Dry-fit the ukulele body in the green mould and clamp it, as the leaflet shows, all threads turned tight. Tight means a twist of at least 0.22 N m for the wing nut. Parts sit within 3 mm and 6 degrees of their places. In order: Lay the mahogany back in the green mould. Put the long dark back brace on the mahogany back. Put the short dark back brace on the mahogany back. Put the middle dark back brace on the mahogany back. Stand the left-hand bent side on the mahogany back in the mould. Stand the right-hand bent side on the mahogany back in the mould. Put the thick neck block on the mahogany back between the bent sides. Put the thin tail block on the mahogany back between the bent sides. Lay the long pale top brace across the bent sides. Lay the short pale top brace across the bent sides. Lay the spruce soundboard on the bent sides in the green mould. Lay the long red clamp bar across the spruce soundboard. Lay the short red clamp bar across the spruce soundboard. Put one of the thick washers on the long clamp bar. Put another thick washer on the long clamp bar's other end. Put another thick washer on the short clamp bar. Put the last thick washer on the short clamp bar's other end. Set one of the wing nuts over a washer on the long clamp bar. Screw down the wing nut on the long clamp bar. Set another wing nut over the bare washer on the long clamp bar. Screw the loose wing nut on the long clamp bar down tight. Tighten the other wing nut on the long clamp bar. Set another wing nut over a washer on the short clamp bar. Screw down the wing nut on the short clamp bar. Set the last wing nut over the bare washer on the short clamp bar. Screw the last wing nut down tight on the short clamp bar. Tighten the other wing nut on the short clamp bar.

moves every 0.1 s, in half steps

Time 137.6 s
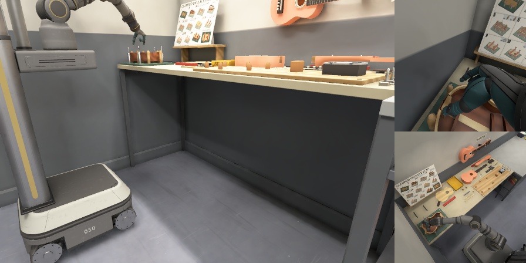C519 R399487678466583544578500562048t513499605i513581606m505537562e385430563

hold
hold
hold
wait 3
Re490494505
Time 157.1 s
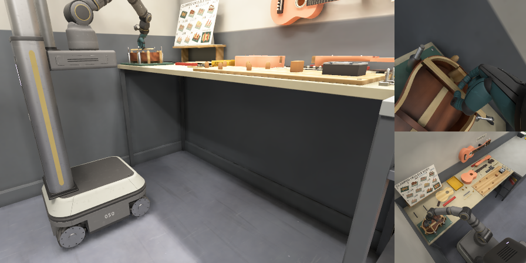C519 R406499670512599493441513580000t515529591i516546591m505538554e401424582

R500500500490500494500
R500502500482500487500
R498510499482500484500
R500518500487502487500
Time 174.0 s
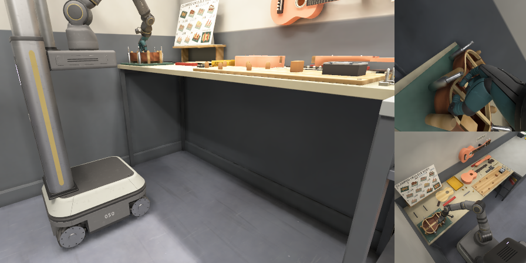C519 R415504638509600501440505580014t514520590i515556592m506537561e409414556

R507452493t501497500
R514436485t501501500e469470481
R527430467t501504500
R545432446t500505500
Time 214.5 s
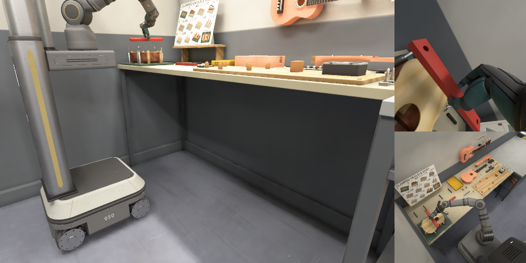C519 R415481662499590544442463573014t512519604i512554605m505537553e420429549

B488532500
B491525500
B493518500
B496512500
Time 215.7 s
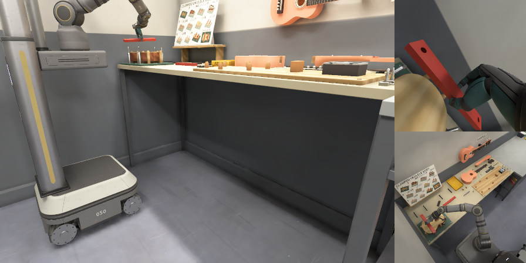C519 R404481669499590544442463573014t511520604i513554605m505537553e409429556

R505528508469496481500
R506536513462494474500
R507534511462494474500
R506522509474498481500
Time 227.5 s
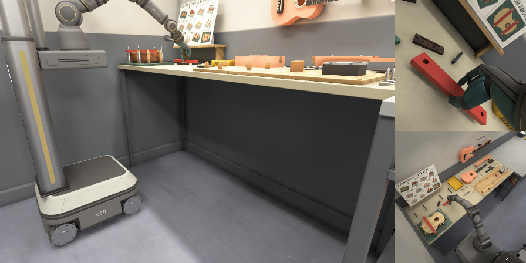C519 R483514618500600500578500562013t513522604i514556605m506537553e405427566

R501486498
hold
hold
hold
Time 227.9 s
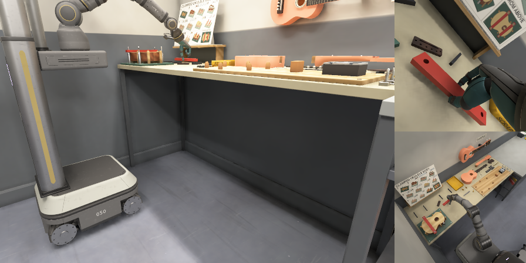C519 R483512618500600500578500562013t514522604i514556605m506537553e405427566

R478484510500480500500
R452466520502460501500
R423448533502436501500
R407434541502422501500
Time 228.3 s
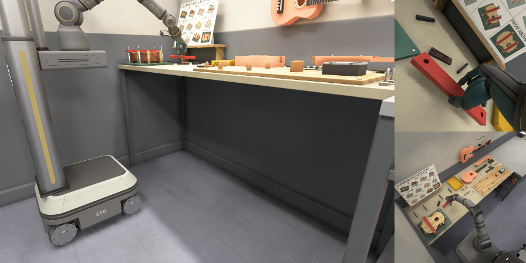C519 R477509621500600500566500575013t514522604i514556605m506537553e405424561

R396428546502414501500
R391426550503410502500
R388432553503410502500t504520494i501481493
R385438553503410499500
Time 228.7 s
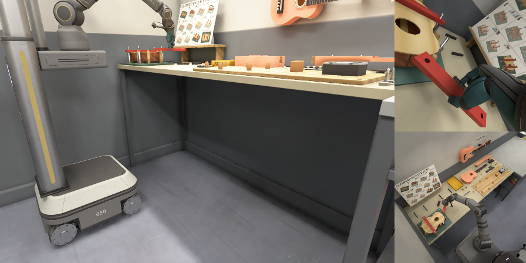C519 R457496630499600501518499598013t515522604i513556605m506537553e404420553

R383444557503410499500
R380450557501412498500
R379460559501412498500t500520494
R380470557501414498500
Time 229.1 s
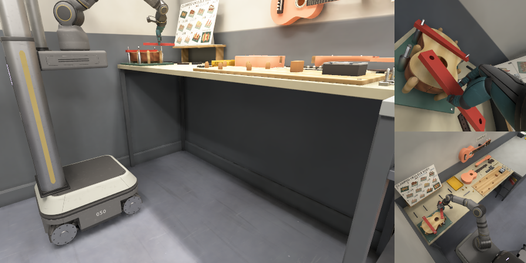C519 R438489640500600501469499595012t517522604i512556605m506537553e403420555

R396484551501426498500
R416496540502440501500t498519494
R448502524500462500500
hold
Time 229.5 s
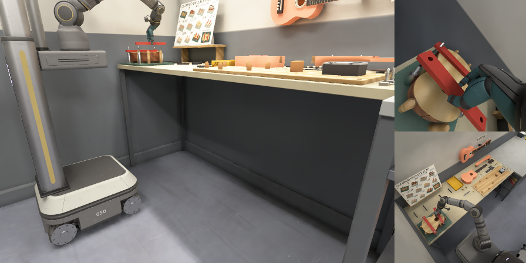C519 R425488646500600501441499581012t515522604i512556605m506537553e404423560

hold
hold
hold
R501500498500488500500
R499502497498478499500
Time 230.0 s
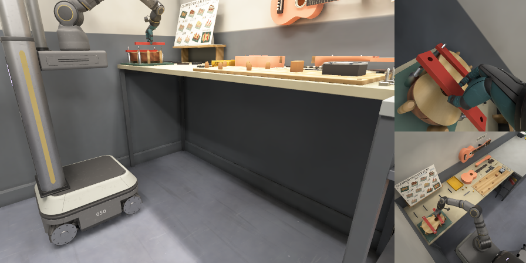C519 R425488646501600501439499579012t515522604i512556605m506537553e404423561

R498508499498478499500
R498514499
R500516500
R501516498500498500500t498519494
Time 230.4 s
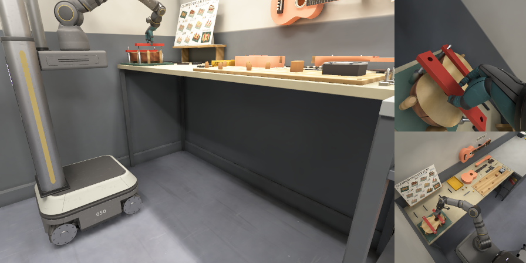C519 R425490646501600501431500573012t515522604i512556605m506537553e406426563

hold
hold
hold
hold
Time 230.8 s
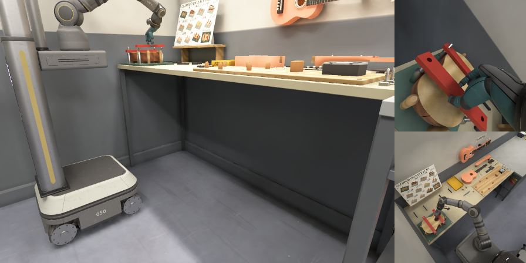C519 R425491646501600501431500572012t514522604i512556605m506537553e406427563

R500518500499500502500
R500534500499502502500
R500542500498502503500
R500538500
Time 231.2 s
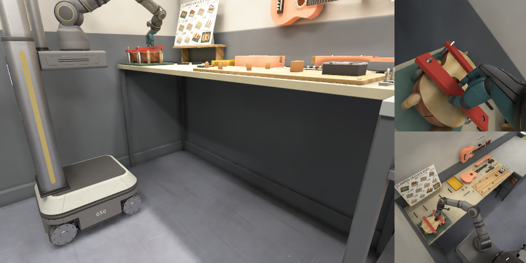C519 R425495646500600500432500573012t514522604i512556605m506537553e407428564

R500524500
hold
hold
hold
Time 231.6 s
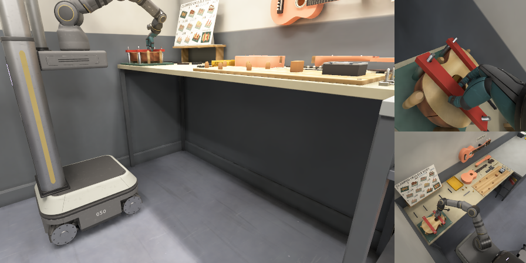C519 R425499646499600500432500573012t514522604i512556605m506537553e407430564

hold
Rt499515496i503485496
Rt500505499i501495499
Rt500499500i500501500
R500500500t500499500
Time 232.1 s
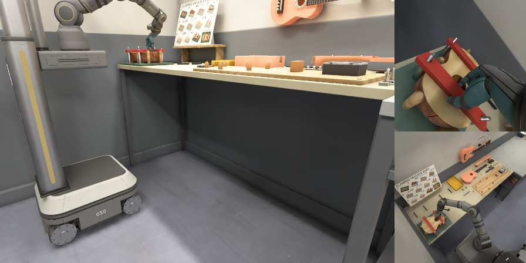C519 R425499646499600500432500573015t514520605i512558605m506537553e407430564

Rt500499500i500501500
Rt500498500i500502500
Rt499494500i500506500m500500501
Rt499494500i500506500m500499505
Rt499496500i500504500m500500505
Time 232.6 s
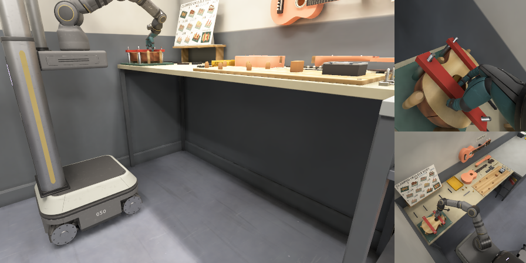C519 R425499646499600500432500573023t514514605i512564605m506537556e408430564

Rm500500505
R501494498m500500505
R501476498
R501454498
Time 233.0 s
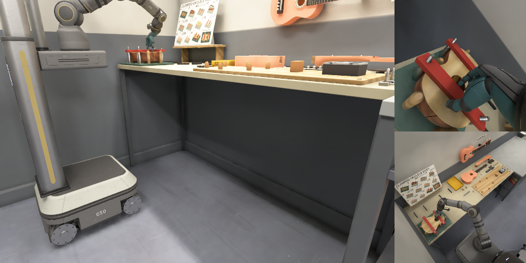C519 R425498646499600500432500573024t513514605i512565605m506536561e407430564

R500436500
R500432500
R500448500
hold
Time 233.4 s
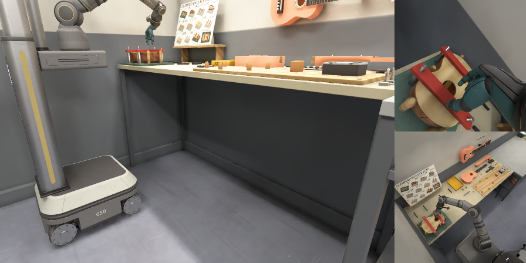C519 R425488646500600500432500573024t513514605i512565605m506537562e405426563

hold
hold
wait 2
Ri501501500m500500501
Rt499495501i502507501m499501510
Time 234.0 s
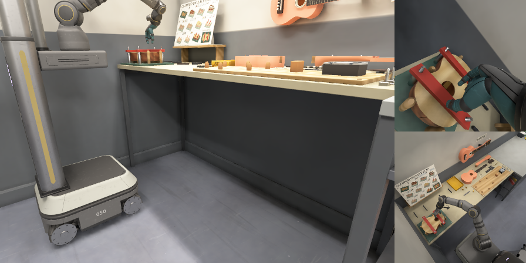C519 R425487646499600500432500573025t513513605i513565605m506536563e405426564

Rt499486501i504513501m498508527
Rt500480499i505520499m499532539
Rt500482497i505518498m500550531
Ri504511498m501538515
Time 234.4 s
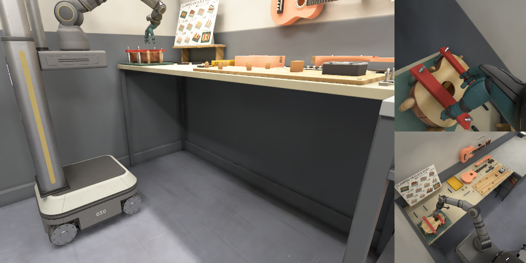C519 R425487646499600500432500573074t513493604i518587605m504574605e405426564

Rm502522502
Rt500497500m501511500
hold
hold
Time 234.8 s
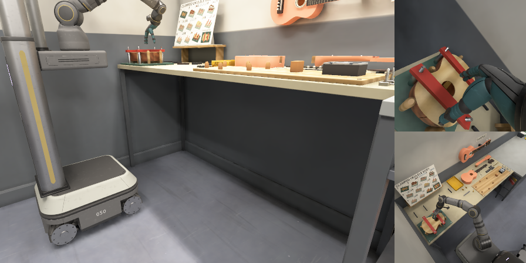C519 R425487646499600500432500573081t513489603i520589604m505589606e405426564

R519504477500514500500t500511501i500495501m500494499
R539510451500528500500t500517501i500490501m500488499
R562518423500544500500t500515501i500488501m500489500
R577522406500554500500t500513500i500488500m500488500
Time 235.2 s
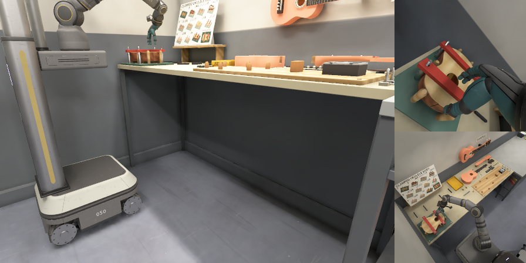C519 R429488640499600500441500581063t513504604i520579606m505579605e405423558

R583526396500560500500t500513500i500489500m500488500
R588526392500564500500t500511500i500489500m500488500
R589526390500564500500t500504500i500489500m500489500
R589526390498564499500t500503500i500495500m500495500
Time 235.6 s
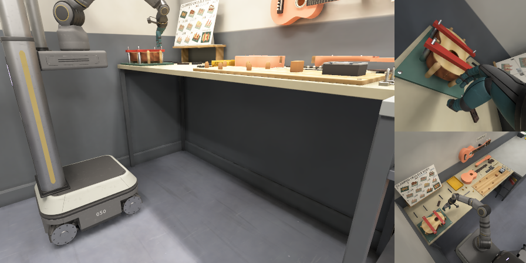C519 R445493621499600500477500597036t513515605i520564606m505564605e403419546

R588528392498564499500t500499500i500499500m501500500
R588528392498564499500t500507499i500496499m500497499
R588528392500564500500t500501500i500498500m500498500
R588526392500564500500t500505499i500496499m500497499
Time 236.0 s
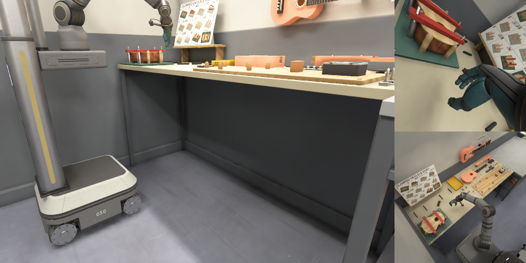C519 R459498603499600500512500599030t513519604i520561605m505561605e401417538

R588526392500564500500t500499500i501500500m500500501
R588526392498562499500i500501500
R588528392498562499500
R588528392498564499500
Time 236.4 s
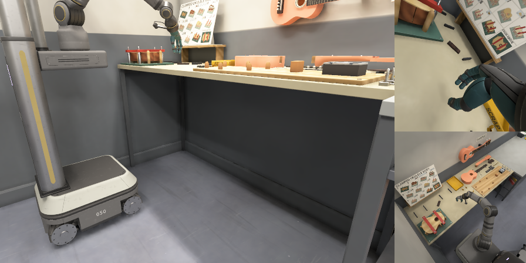C519 R473502586499600500546500589031t513518604i520561605m505562606e401418534

R588526392499564497500
R584526394499562497500
R573522409501554498500
R557518430500542500500
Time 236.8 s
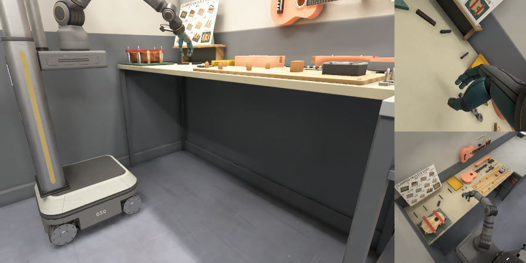C519 R486506569500600501573500569031t513518604i520562605m505562606e403421532

R536510457500526500500
hold
R507500493
hold
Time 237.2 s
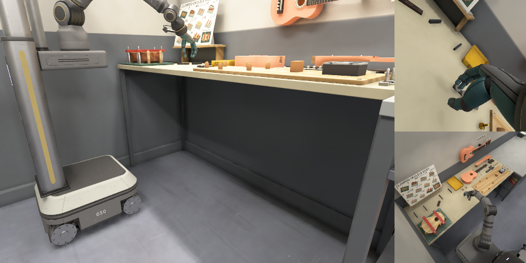C519 R489507565500600501578500562031t513518604i520562605m505562606e404422533

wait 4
R499500502
hold
hold
R501500503
hold
hold
R500500500
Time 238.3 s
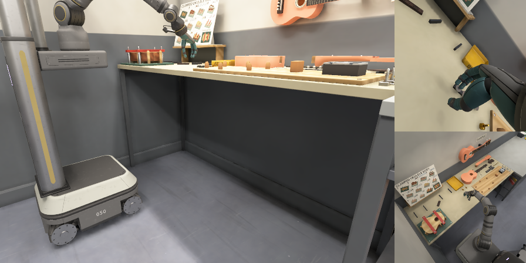C519 R489507566500600500578500562031t513518604i520562605m505562606e404422533

B504498500
B515493500
B526487500
B531485499
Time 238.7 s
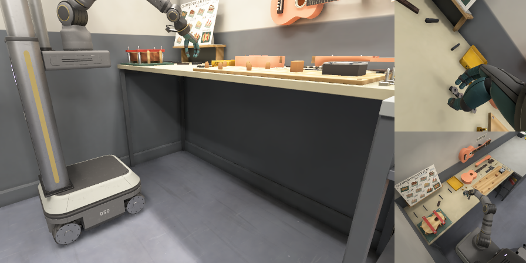C519 R495507567500600500578500562031t513518604i520562605m505562606e410422534

B525488499
hold
hold
hold
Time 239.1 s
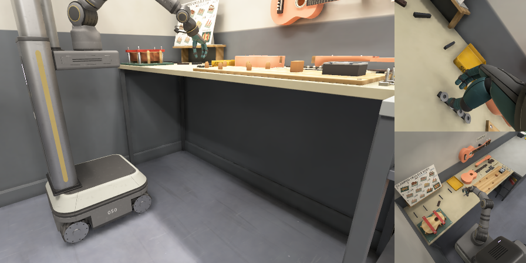C519 R503508568499600500578500562031t513518604i520562605m505562606e417422536

hold
hold
hold
hold
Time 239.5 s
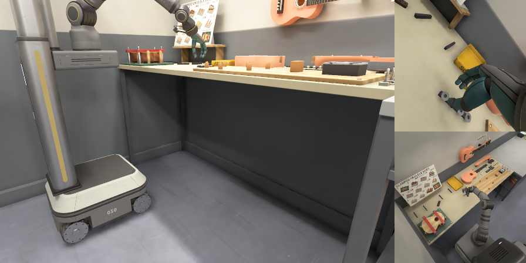C519 R502507568500600500578500562031t513518604i520562605m505562606e417422536

R503518502
R505538503
R505552503
R503552502
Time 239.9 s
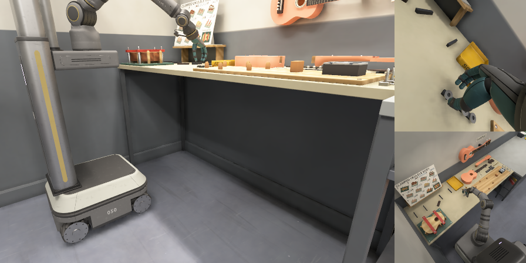C519 R503513569500600500578500562031t513518604i520562605m505562606e419425535

R502544501
R500534500
R500520500
hold
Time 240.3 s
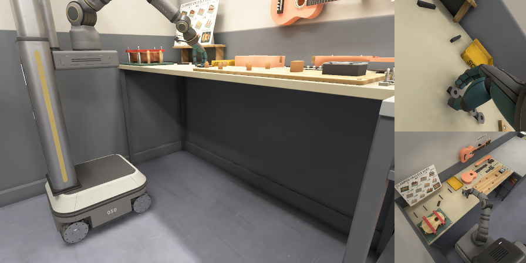C519 R503518569500600500578500562031t513518604i520562605m505562606e421428535

hold
hold
R500500500t500502500i500498500m500496499
Rt500504500i500495500m500494499
hold
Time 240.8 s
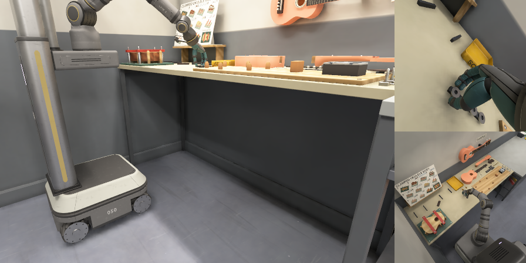C519 R503519569500600500578500562027t513520604i520560605m505558605e421429534

R500500500t500503500i500495500m500495500
Rt500503500i500495500m500496500
Rt500503500i500495500m500496500
Rt500503500i500495500m500496500
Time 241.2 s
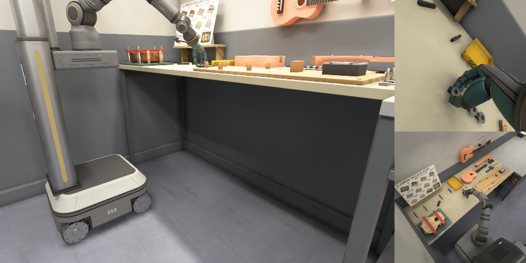C519 R503519569500600500578500562018t513523604i520554605m505553605e421429534

Rt500499500i500497500m500501500
Rt500503499i500499499m500499499
Rt501508498i499498499m500498499
Rt501510498i499497499m500496499
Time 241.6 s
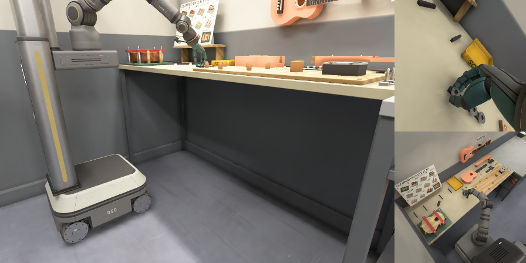C519 R503519569500600500578500562016t513524604i520553605m506553605e421429534

Rt501507498i499497499m500497499
Rt500506499i500496499m500496499
Rm500497499
hold
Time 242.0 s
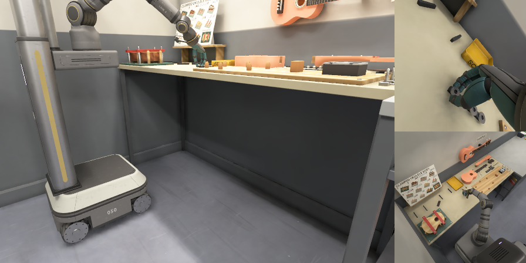C519 R503519569500600500578500562015t513524604i520553605m506552605e421429534

hold
hold
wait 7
R500498500
R500490500
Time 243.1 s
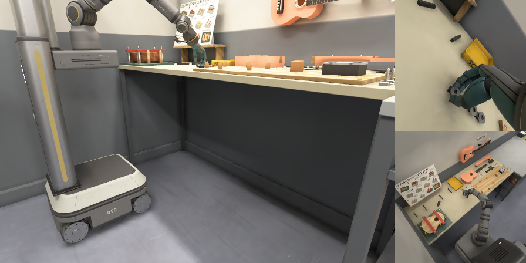C519 R503519569500600500578500562015t513524604i520552605m506552605e421429534

R500478500
R500464500t502507498i499496499
R500458500
R500466500
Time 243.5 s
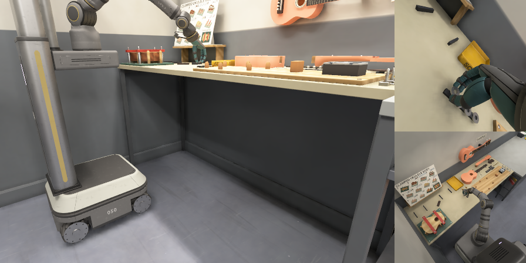C519 R503514568500600500578500562015t513525604i520553605m506552605e420426535

hold
hold
hold
hold
R483488524
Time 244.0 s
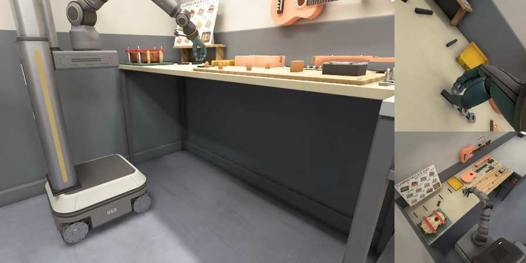C519 R503512568500600500578500562015t514525604i520553605m506552605e419425535

R465478549t500506499
R443470580
R432466599
R424464608
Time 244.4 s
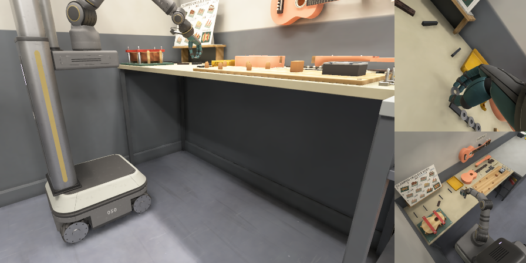C519 R496508579500600500578500562015t513524604i520553605m506552605e415418540

R421464613t500508498i499495499
R418466614t500509498m499497499
R418468614t501510497i499494498
R420468615m500496499
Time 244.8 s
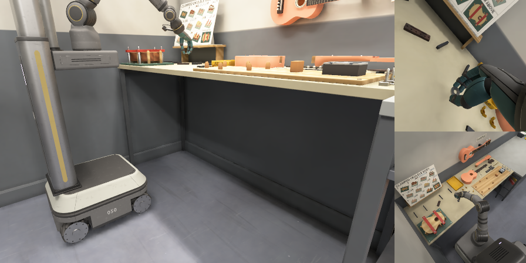C519 R485503595500600500578500562015t513525604i520553606m505552605e407410551

R420468615t501510497i499492497m500495498
R420468615t501507498i499494498m500496499
R418468614m500497499
R420468615502500501500i499495499
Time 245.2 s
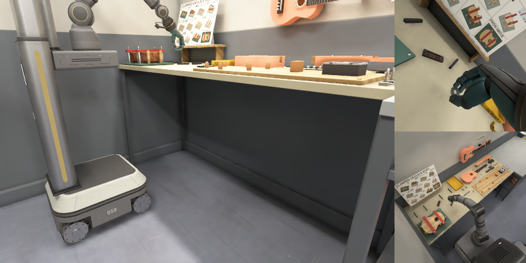C519 R470498616500600500578500562014t513524604i520552605m505551605e398405563

R420468615
R419468617
R419468617
R419470617
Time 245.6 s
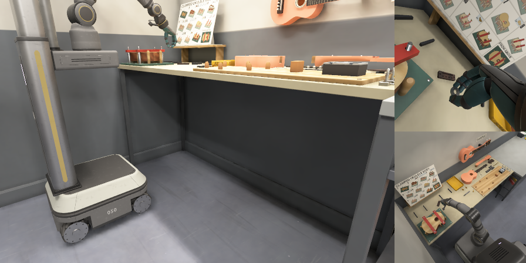C519 R457493635499600501578500562015t513524604i520552606m505551605e388404573

R419474617
R418478618
R418484618
R419490619
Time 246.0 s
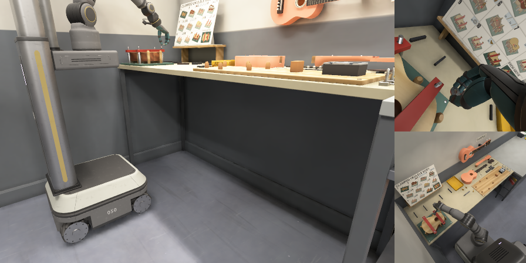C519 R444489654499600501578500562015t513524604i520552606m505551605e380406582

R421496620
R423502621
R426508616
R435510601t501510498i499494498m500497499
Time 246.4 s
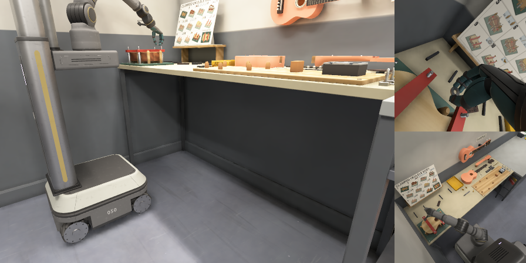C519 R432489674499600500578500562015t513524604i520552606m505551605e375413593

R449508579503498499500i499493498m500496499
R468506548t501511497
R485502524
Rt501508498i499495499m500497499
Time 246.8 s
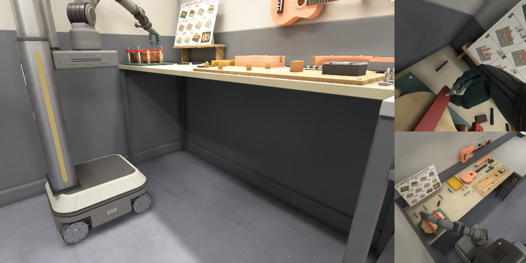C519 R425490684500600501578499563014t513525604i520552606m506551605e373419599

hold
Ri499494498
hold
hold
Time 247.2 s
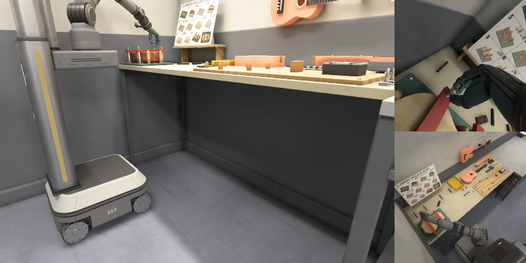C519 R425490685500600502578499563014t513525604i520552606m506551605e373419599

hold
R504498498
hold
hold
R502498497
